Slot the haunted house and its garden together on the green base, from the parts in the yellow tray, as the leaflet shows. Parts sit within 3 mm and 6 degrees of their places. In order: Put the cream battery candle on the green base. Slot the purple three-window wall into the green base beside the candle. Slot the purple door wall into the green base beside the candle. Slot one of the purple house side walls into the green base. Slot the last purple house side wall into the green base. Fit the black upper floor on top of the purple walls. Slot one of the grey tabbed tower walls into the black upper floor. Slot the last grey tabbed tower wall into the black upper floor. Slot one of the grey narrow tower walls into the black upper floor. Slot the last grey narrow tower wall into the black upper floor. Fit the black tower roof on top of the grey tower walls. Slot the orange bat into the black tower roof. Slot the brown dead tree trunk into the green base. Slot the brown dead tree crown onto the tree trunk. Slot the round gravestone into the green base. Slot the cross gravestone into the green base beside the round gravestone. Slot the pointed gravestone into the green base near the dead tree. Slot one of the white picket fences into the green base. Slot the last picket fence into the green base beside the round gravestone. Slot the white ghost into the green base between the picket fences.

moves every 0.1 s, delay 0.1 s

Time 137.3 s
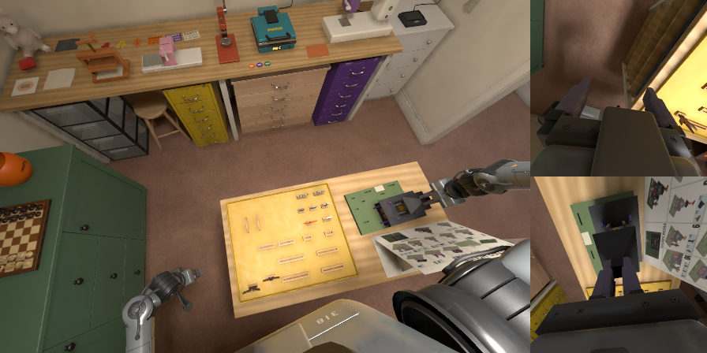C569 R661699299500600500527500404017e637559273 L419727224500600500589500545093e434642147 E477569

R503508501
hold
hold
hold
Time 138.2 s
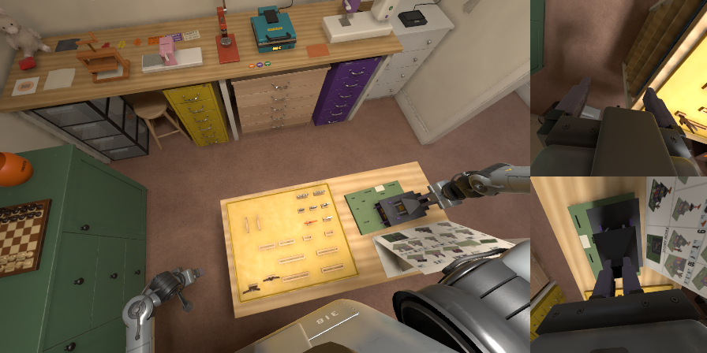C569 R662704299500600500527500404017e639566270 L419727224500600500589500545093e434642147 E477569

R500504500
R500504500
R500505500
R500504500
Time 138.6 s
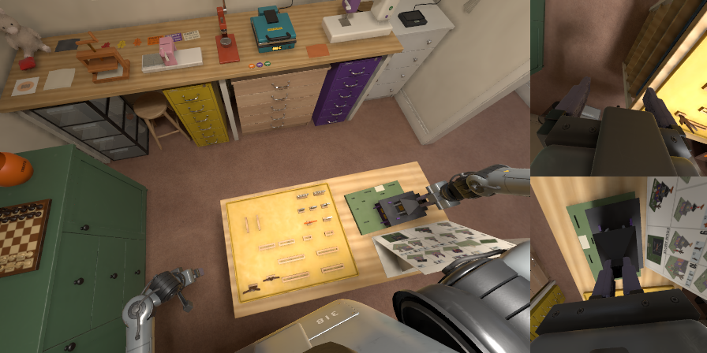C569 R663706299500600500527500404017e640569269 L419727224500600500589500545093e434642147 E477569

hold
hold
hold
R500501500500500500515
hold
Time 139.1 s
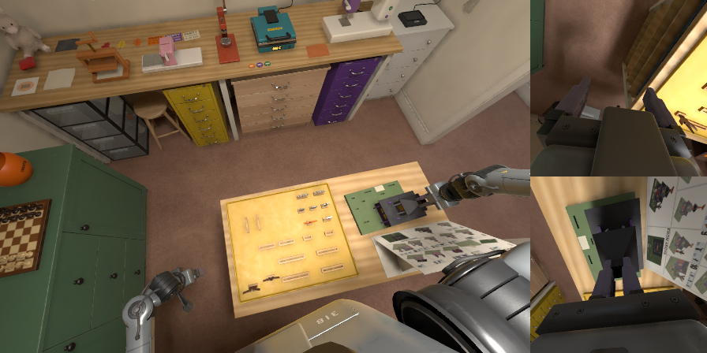C569 R663707299500600500527500404017e640570268 L419727224500600500589500545093e434642147 E477569

hold
hold
hold
R500500500
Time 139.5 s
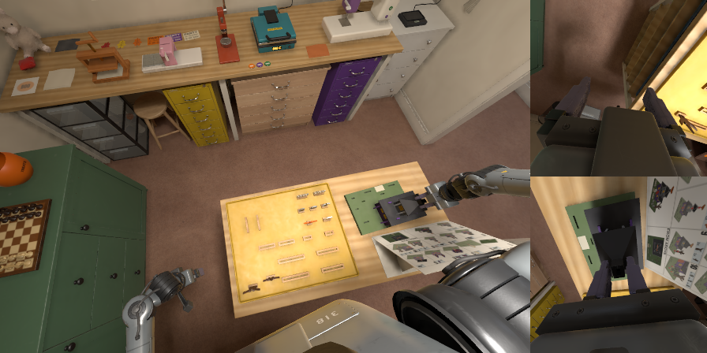C569 R663707299500600500527500404032e640570268 L419727224500600500589500545093e434642147 E477569

R500497500
R499486500
R494476500
R477481498
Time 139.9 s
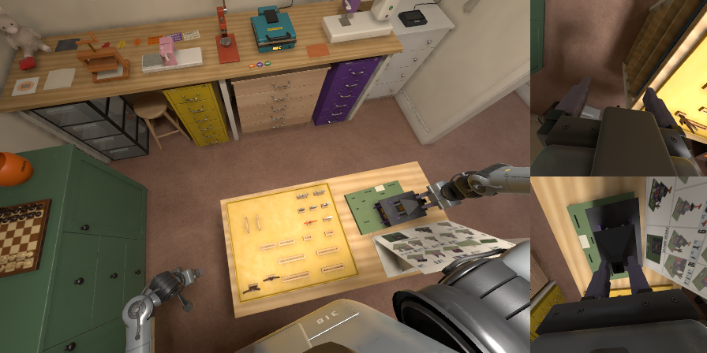C569 R661701299500600500527500404032e638563272 L419726224500600500589500545093e434642147 E477569

R458494494500501500496e492481511
R449506492e496495506
R448512493499501500500
R449516493
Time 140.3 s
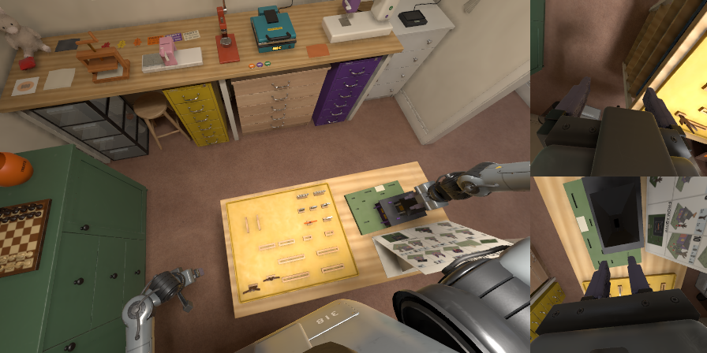C569 R641702296500600500526500403028e637559274 L419726224500600500589500545093e435642147 E477569

R449518493500501500500
R449518493
R449518494500501500500
R450519494
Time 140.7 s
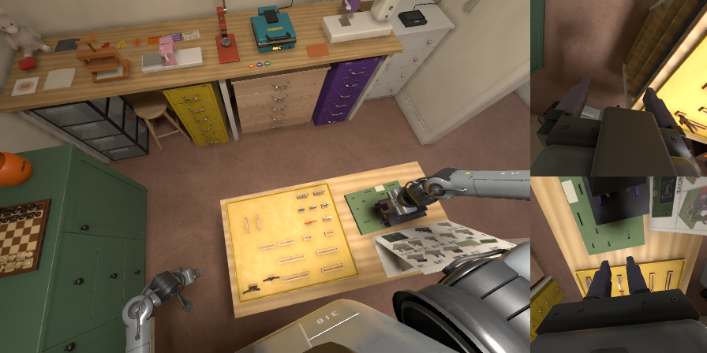C569 R621709293500600500525500403028e639568270 L419726224500600500589500545093e435642147 E477569

R450519493500501500500
R449518493500502501500
R450518494
R450519494500501500500
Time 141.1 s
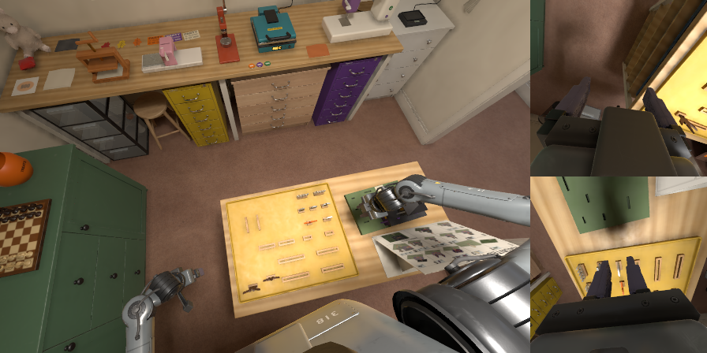C569 R599717290500600500523500403028e641589260 L419726224500600500589500545093e435642147 E477569

R450520493
R450520493500501500500
R451521494
R452523494500501500500
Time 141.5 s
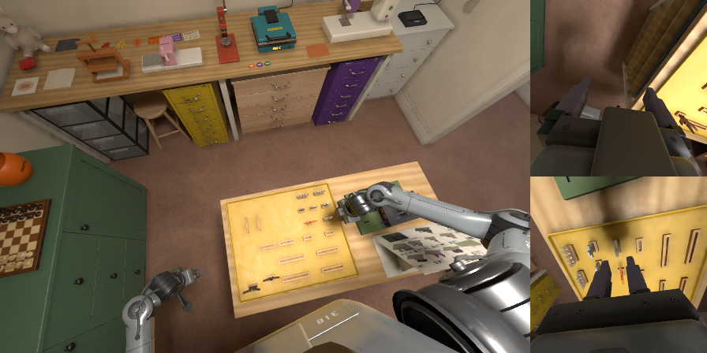C569 R574727287500600500522500402028e629615254 L419726224500600500589500545093e435642147 E477569

R454526493500501500500
R459531494
R465533496
R478529497
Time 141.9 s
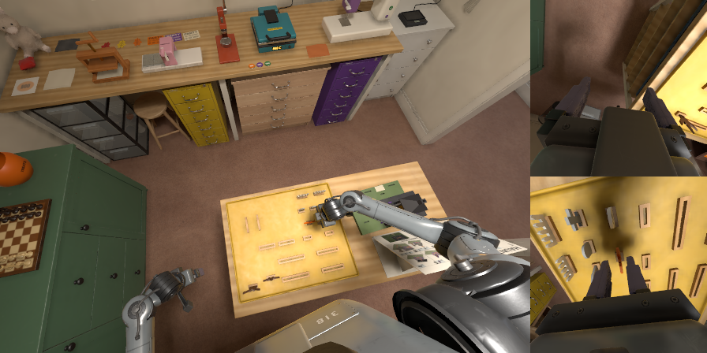C569 R556740285500600500521500402028e615631253 L419726224500600500589500545093e435642147 E477569

R490523499
R497513500
hold
hold
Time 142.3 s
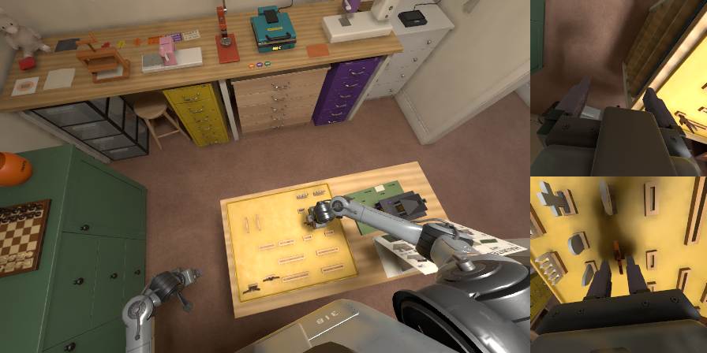C569 R553747284500600500521500402028e610634253 L419726224500600500589500545093e435642147 E477569

R501500500500501500500
hold
R500501500
R500509499
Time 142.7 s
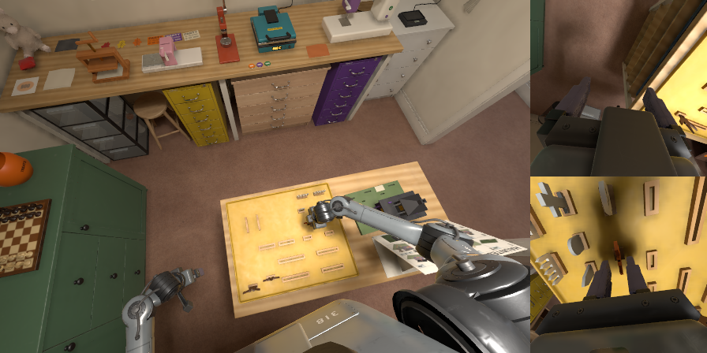C569 R553747284500600500520500402028e610634253 L419726224500600500589500545093e435642147 E477569

R500518499
R500520499
R499516500
R500509500
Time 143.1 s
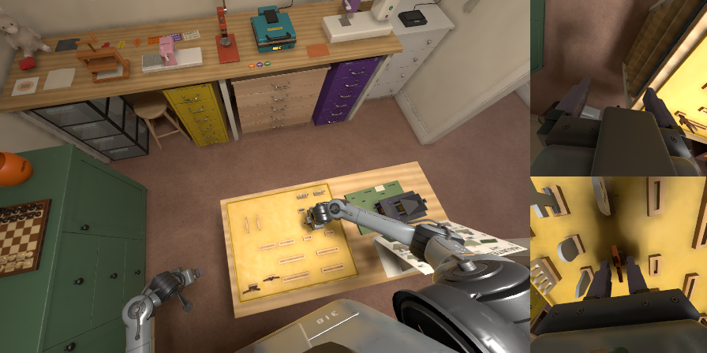C569 R553754284500600500520500402028e607636253 L419726224500600500589500545093e435642147 E477569

hold
hold
R500500500500500500472
hold
hold
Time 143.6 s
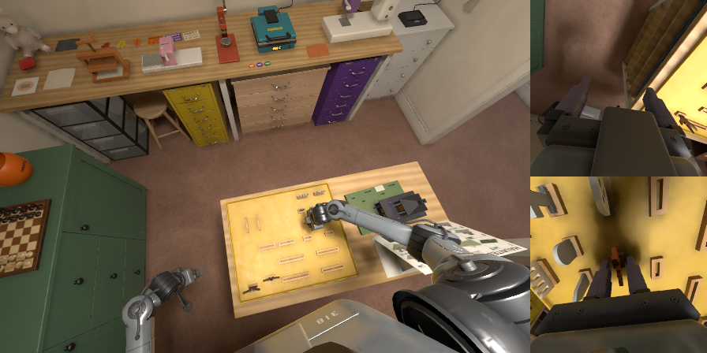C569 R553755284500600500520500402028e606637253 L419726224500600500589500545093e435642147 E477569

hold
hold
hold
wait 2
R500488500
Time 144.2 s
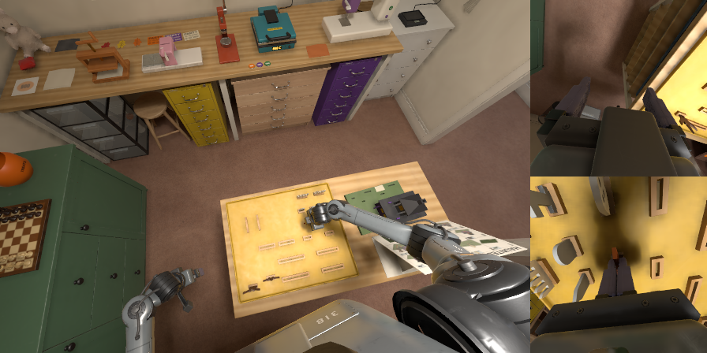C569 R553755284500600500520500402005e606637253 L419726224500600500589500545093e435642147 E477569

R500475500
R501463500
R501454500
R504449501
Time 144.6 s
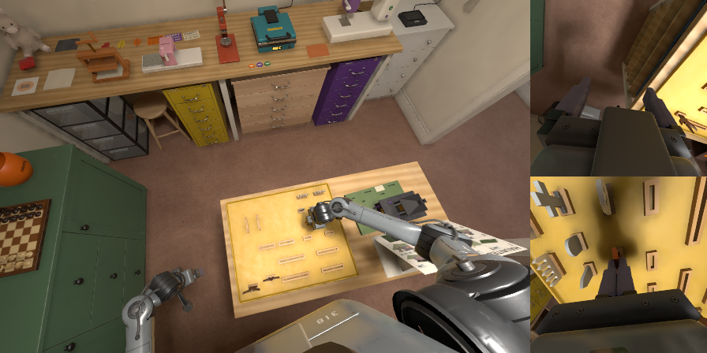C569 R553745284500600500520500402005e611634252 L419726224500600500589500545093e435642147 E477569

R507448502
R512449502
R519451503
R527455503
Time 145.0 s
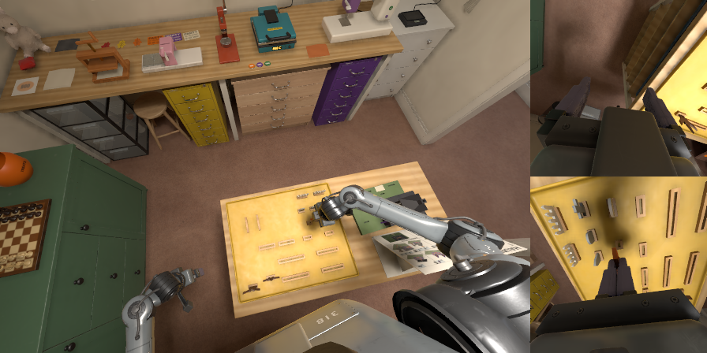C569 R557720285500600500520501402005e623623254 L419726224500600500589500545093e435642147 E477569

R534460504
R541467505
R546473506
R550480507500499500500
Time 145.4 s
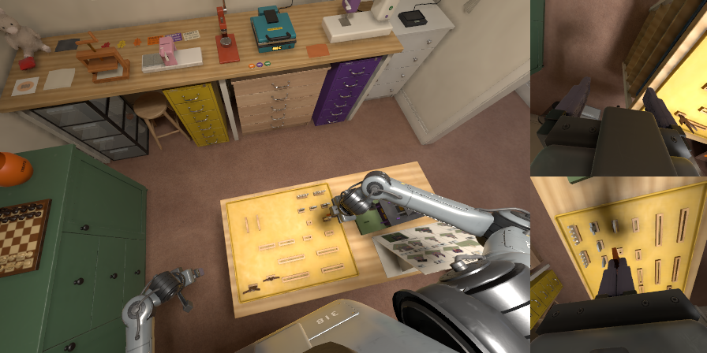C569 R570705286500600500520500402005e633608257 L419726224500600500589500545093e435642147 E477569

R551485507
R546489507500499500500
R541492507500498500500e490428541
R542493506e482435537
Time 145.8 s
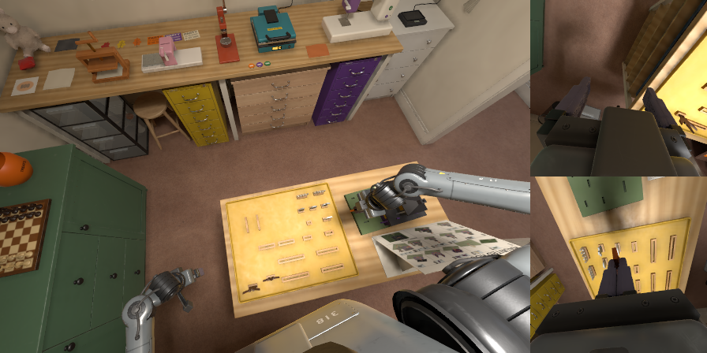C569 R594698289500600500522500402005e639569270 L419726224500600500589500545093e434642147 E477569

R549492507500499501500
R553491508500499500500
R553490508500499500500
R552491507501499500500
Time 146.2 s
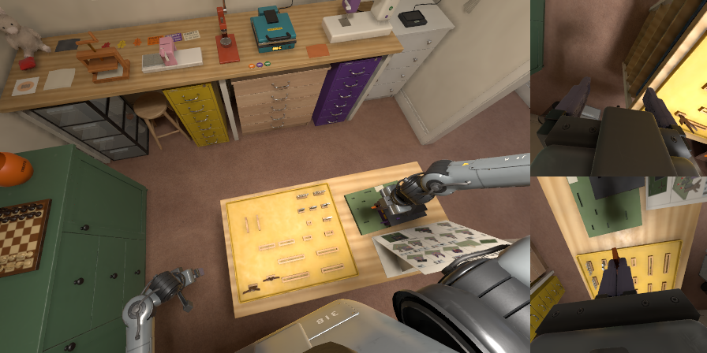C569 R615694292500600499524499403005e632551278 L419727224500600500589500545093e434642147 E477569

R552492507501499500500
R553493507500499500500
R553494507500499500500e498496501
R552496507500499499500
